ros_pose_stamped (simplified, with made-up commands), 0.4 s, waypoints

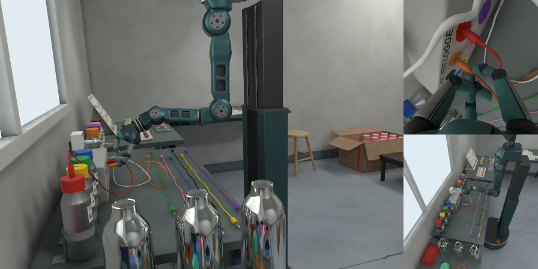R 502 -14 95, 46 22 -86, -89 14 -44, 18, tips 0 30 107, 10 6 153, -9 5 153. Base. Camera 497 1277 447, -25 -95 -20, -96 26 -5
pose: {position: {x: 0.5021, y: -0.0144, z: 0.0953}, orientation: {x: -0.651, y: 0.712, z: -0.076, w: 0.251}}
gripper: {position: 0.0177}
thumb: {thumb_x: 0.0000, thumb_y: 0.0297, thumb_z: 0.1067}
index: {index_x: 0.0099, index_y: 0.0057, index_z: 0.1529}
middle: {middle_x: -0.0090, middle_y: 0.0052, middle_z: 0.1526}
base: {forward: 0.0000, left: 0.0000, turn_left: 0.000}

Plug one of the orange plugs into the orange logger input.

pose: {position: {x: 0.5028, y: -0.0147, z: 0.0955}, orientation: {x: -0.651, y: 0.712, z: -0.076, w: 0.252}}
gripper: {position: 0.0197}
thumb: {thumb_x: 0.0000, thumb_y: 0.0294, thumb_z: 0.1051}
index: {index_x: -0.0115, index_y: -0.0065, index_z: 0.1379}
middle: {middle_x: 0.0110, middle_y: -0.0066, middle_z: 0.1381}
